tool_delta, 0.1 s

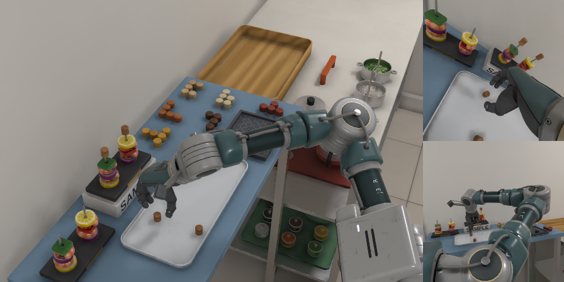R -114 907 839, -1 100 0, -82 -1 57, 43, tips 15 17 125, 24 76 126, 6 76 125, -10 40 66, -22 39 60. Base. Camera 957, 0 65 76, 100 0 0

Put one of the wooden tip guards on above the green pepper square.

R500501505500500500495t500503500i500496500m500497500r500500500l500500500 B500500500
